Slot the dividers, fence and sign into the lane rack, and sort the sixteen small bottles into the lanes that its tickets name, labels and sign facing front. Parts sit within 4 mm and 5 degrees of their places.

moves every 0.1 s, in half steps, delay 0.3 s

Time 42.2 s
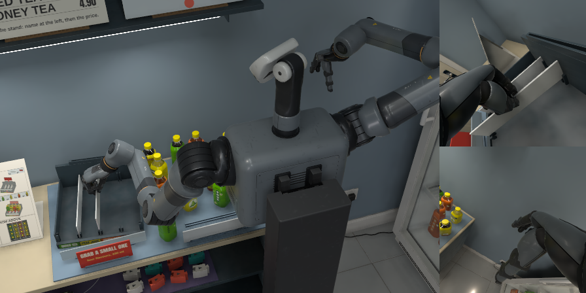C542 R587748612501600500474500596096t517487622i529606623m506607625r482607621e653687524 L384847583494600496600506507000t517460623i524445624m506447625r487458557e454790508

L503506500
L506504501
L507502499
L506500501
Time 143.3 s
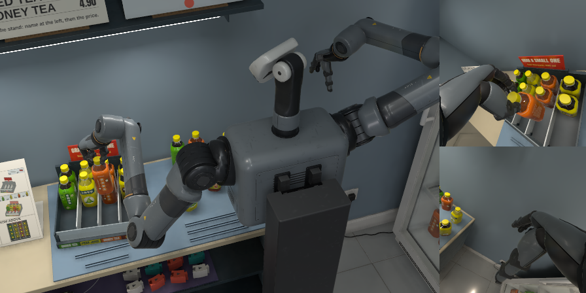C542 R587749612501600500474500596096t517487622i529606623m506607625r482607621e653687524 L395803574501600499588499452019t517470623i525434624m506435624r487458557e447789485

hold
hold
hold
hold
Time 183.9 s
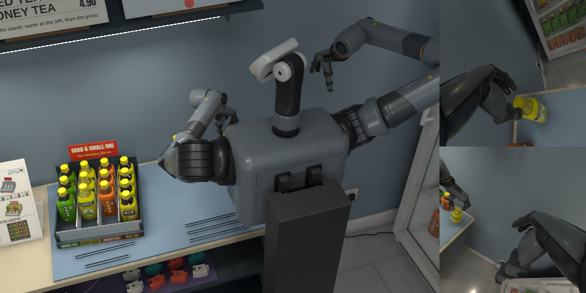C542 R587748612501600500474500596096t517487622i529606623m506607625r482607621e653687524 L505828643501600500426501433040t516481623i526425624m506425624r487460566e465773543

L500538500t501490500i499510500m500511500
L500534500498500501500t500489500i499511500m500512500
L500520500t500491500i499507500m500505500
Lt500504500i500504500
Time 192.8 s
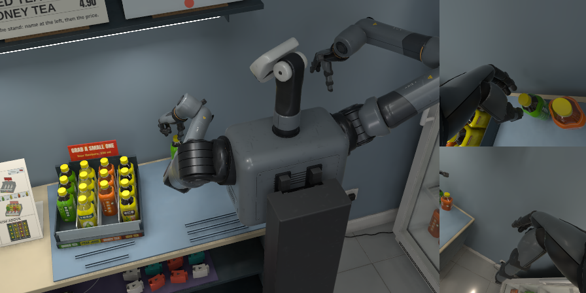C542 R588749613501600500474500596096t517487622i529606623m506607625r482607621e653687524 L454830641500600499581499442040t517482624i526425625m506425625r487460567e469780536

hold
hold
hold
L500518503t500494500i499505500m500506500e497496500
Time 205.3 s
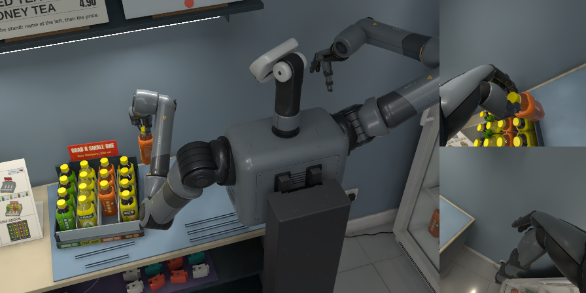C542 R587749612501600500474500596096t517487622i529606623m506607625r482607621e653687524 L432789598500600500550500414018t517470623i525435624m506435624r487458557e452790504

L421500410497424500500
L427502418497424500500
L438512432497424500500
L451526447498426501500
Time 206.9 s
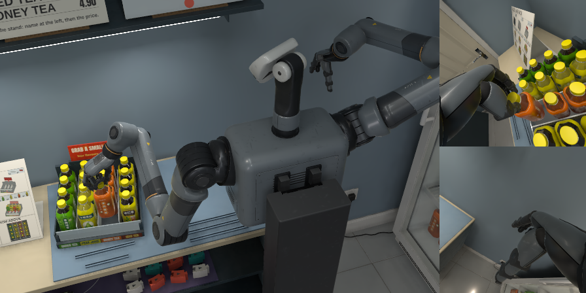C542 R587749612501600500474500596096t517487622i529606623m506607625r482607621e653687524 L397813559501600499594500535018t517470623i525435624m506435624r487458557e462796495

L501514502
L503532503500498503500
L503546503
L500552503
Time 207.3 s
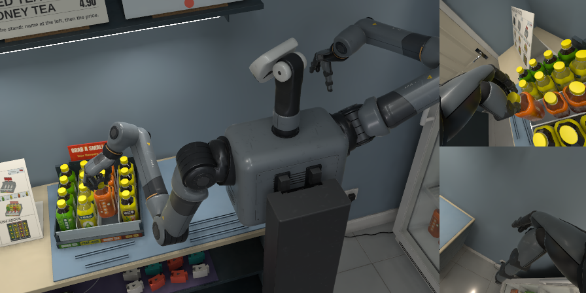C542 R587749612501600500474500596096t517487622i529606623m506607625r482607621e653687524 L397813559501600499594500535018t517470623i525435624m506435624r487458557e462796495

L500550503
L501542504
L501532504
L500522503
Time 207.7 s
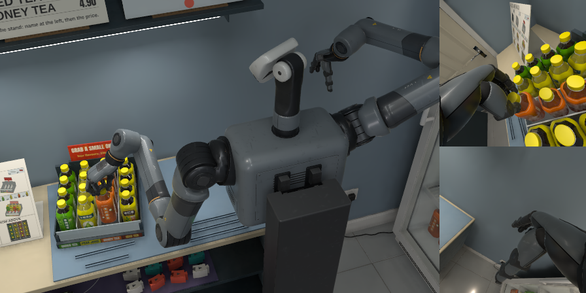C542 R587749612501600500474500596096t517487622i529606623m506607625r482607621e653687524 L397824559500600498594501535019t517470623i525435624m506435624r487458557e465797493

L501510502
hold
hold
hold
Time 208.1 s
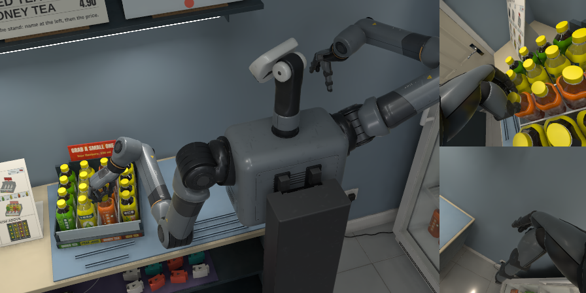C542 R587749612501600500474500596096t517487622i529606623m506607625r482607621e653687524 L397831560500600499593501535018t517470622i525435624m506435624r487458557e466797493

L498506501t502482494i499510497m500509497r500499500
Lt501494498i500504499m500503499
Lt500501500i500499500m500499500r500501500
L500504500t500501500m500499500r500501500
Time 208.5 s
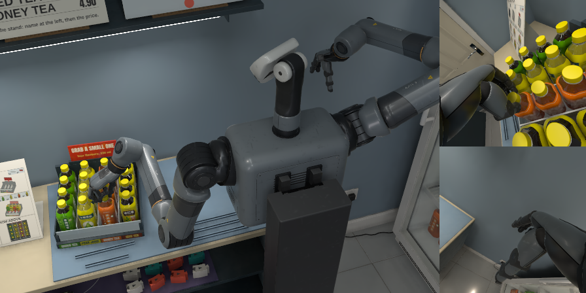C542 R587749612501600500474500596096t517487622i529606623m506607625r482607621e653687524 L398831560499600499593501535018t517470622i525435624m506435624r487458557e466797493

L500494500t500501500i500498500m500498500
L502480499502502499500t500502500i500498500m500498500e492498496
L508454501500506500500t500507500i501494500m500494500r500500502
L522432498500512500500t500509500i501492500m500492500r500501505
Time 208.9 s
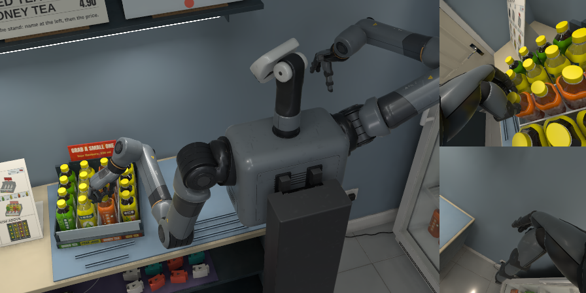C542 R587749612501600500474500596096t517487622i529606623m506607625r482607621e653687524 L397831560499600499594501535022t517472623i525433624m506433624r487458557e466797493

L550418495500528500500t500507501i501494501m500494501r500502506
L576418492499544498500i500498501m500498501r500501506
L596432491499556498500r500500505e514504442
L608450489499560498500m500501500e516502432
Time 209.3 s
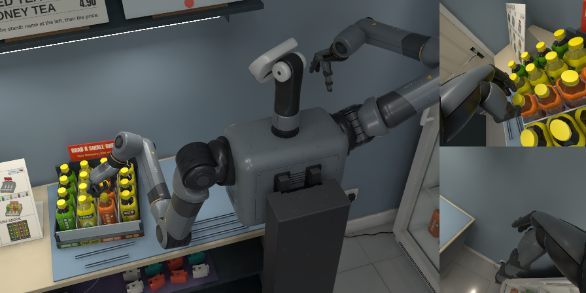C542 R587749612501600500474500596096t517487622i529606623m506607625r482607621e653687524 L399822560499600499595501531034t517478623i526427624m506427624r487459559e465797492

L612472488499562498500e521498425
L610490489500564497500e520492421
L605498489500560497500e517486424
L593500490499556498500e511484434
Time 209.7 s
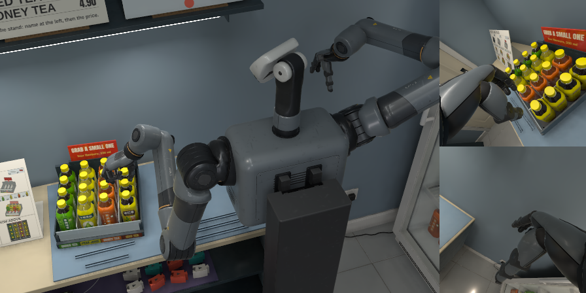C542 R587749612501600500474500596096t517487622i529606623m506607625r482607621e653687524 L419807559499600499600501493040t516481624i526425625m506425625r487460566e468798481

L566502495499542498500e503486453
L540502498500526497500e501490473
L518502500500512497500e500494487
hold
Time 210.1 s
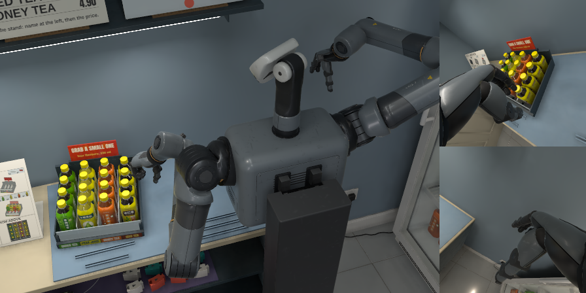C542 R587749612501600500474500596096t517487622i529606623m506607625r482607621e653687524 L441805556499600499587500451040t516481624i526425625m506425625r487460566e472795465

hold
hold
hold
hold
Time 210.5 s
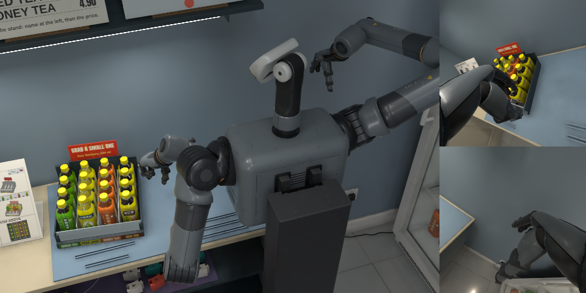C542 R587749612501600500474500596096t517487622i529606623m506607625r482607621e653687524 L447805556500600499580499441040t516481624i526425625m506425625r487460566e472794461

hold
L498502501
hold
hold
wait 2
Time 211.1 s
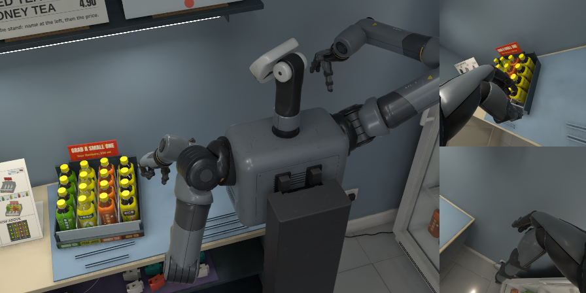C542 R587749612501600500474500596096t517487622i529606623m506607625r482607621e653687524 L446806556501600499581499441040t516481624i526425625m506425625r487460566e472794461

hold
hold
hold
hold
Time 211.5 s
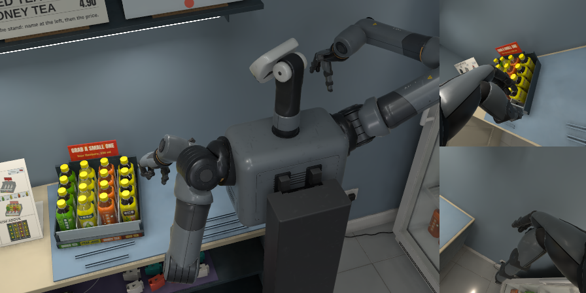C542 R587749612501600500474500596096t517487622i529606623m506607625r482607621e653687524 L446806556501600499581499441040t516481624i526425625m506425625r487460566e472794461

hold
hold
hold
hold
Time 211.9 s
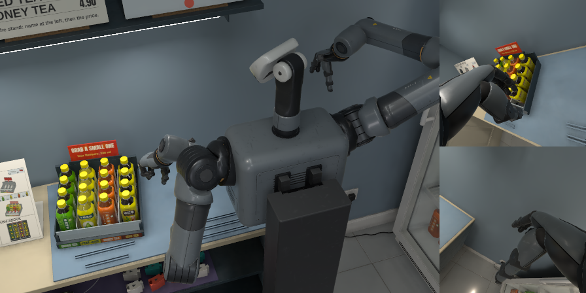C542 R587749612501600500474500596096t517487622i529606623m506607625r482607621e653687524 L446806556501600499581499441040t516481624i526425625m506425625r487460566e472794461

done
